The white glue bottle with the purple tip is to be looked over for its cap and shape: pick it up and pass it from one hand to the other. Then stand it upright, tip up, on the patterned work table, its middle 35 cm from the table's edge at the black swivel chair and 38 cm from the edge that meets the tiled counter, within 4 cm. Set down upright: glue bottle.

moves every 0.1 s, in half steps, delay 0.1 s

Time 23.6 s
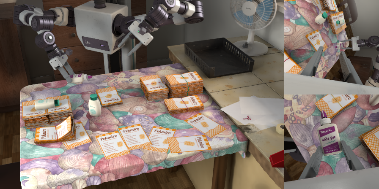C530 R412709645548587490490494401054e344645705 L472669635429567477432444547049e561643699

R573466479485512465500
R573466479485512465500
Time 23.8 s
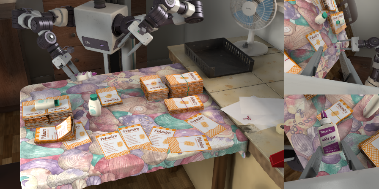C530 R419706643557580484486490402054e341650705 L472669635429567477432444547049e561643699

R570466481483512466500
R568466481483510466500
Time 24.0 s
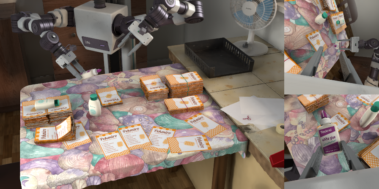C530 R427703640565572477480487403054e340655705 L472669635429567477432444547049e561643699

R568466481483510466500
R570464481485510465500
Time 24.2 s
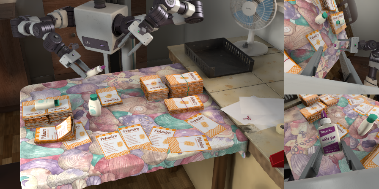C530 R434700638572563471475484404054e339661704 L472669635429567477432444547049e561643699

R567464480486512467500
R565464480484510468500
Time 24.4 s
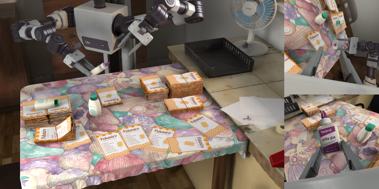C530 R441696636578552465470482406054e340667703 L472669635429567477432444547049e561643699

R562468484484510469500
R555470486485510471500
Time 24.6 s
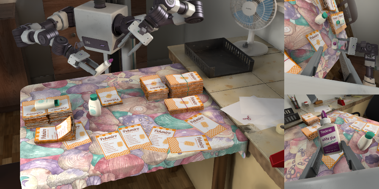C530 R447693633582542460464481408054e341673702 L472669635429567477432444547049e561643699

R539476490490508478500
R524484495493504486500
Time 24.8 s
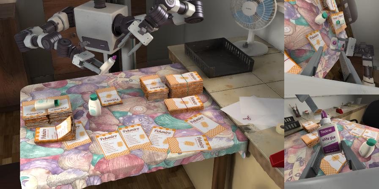C530 R453690632584531455460481411054e344679701 L472669635429567477432444547049e561643699

R511490500
hold
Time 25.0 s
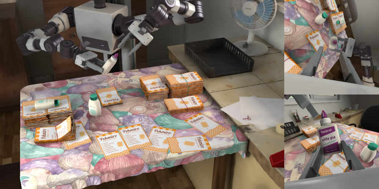C530 R456689631585526453457481412054e345682701 L472669635429567477432444547049e561643699

hold
R499498503
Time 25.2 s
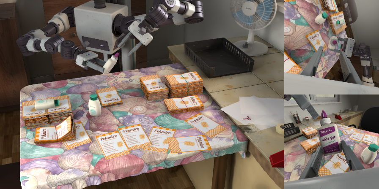C530 R457688631585525453457480412054e346683701 L472669635429567477432444547049e561643699

hold
L492504501
L478512498
L461526493
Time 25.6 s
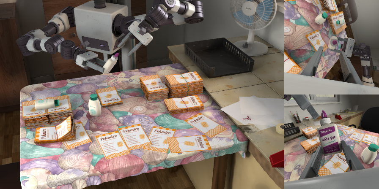C530 R457688631585525453457480412054e346683701 L472670635429567477432444547049e561643699

L449540489
L444548487500500500500
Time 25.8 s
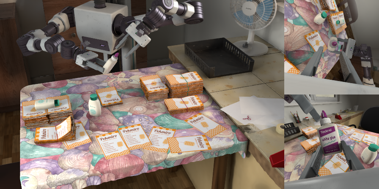C530 R457688631585525453457480412054e346683701 L468672634429567477432444547049e560644696

R499498503499500498500 L450546486
L460536489
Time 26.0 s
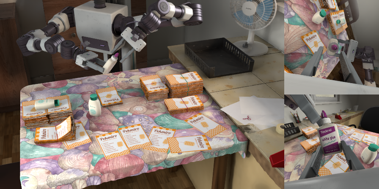C530 R457688631585525453457480412054e346682701 L463677632429567477432444547049e558644691

L470524494
L482514498
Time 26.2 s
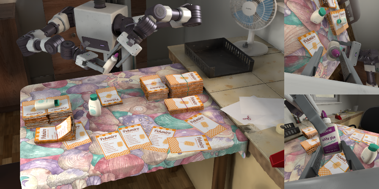C530 R457688631585524453457481412054e345683701 L458681631429567477432444547049e557645688

L492504501
hold
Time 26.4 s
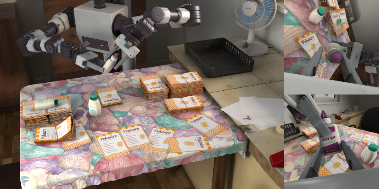C530 R457688631585524453457481412054e345683701 L456683630429567477432444547049e556644687

L499498503
L499498503500500500472
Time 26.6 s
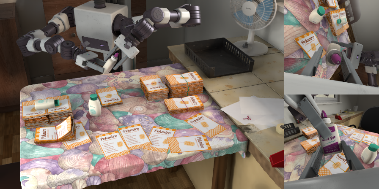C530 R457688631585524453457481412054e345683701 L456683630429567477432444547049e556644686

hold
hold
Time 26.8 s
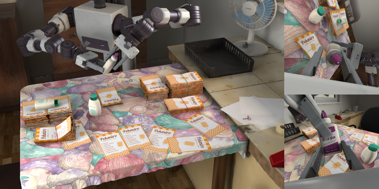C530 R457688631585524453457481412054e345683701 L456683630429567477432444547048e556644686

hold
hold
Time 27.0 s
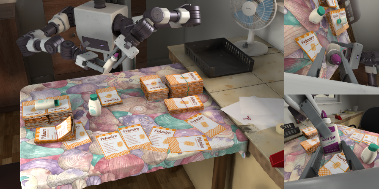C530 R457688631585524453457481412054e345683701 L456683630429567477432444547033e555644686

hold
hold
